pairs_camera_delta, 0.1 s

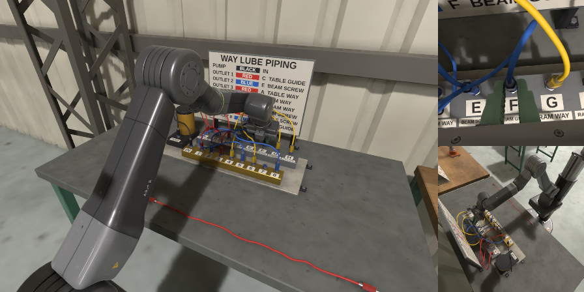R 184 -28 930, 24 44 87, 90 23 -37, 13. Base. Camera 1356, 0 -85 -53

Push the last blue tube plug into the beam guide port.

position x=+1 y=+5 z=+3 grip=-13 | base forward=+0 left=+0 turn_left=+0.0
